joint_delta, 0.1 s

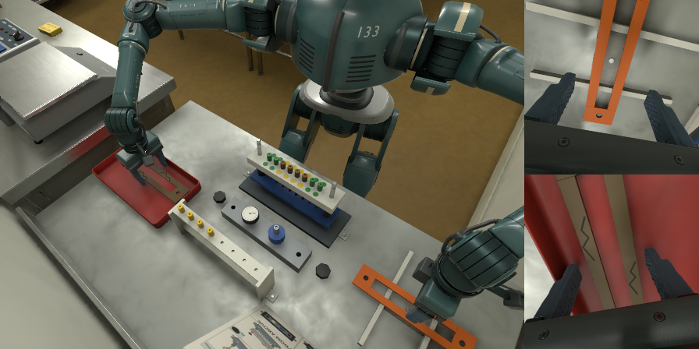R joints 93 68 -113 94 -90 70 -53, 445 -402 27, -1 0 -100, 98 -18 -1, 72. L joints 106 59 -117 94 -82 75 -68, 480 340 101, 0 -2 -100, 98 -19 1, 79. Torso joints 364. Base. Camera 741 172 730, -49 -32 -81, -47 88 -6

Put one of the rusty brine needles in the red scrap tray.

R535507518539500552530495 L500500500499500500499500 B500500500
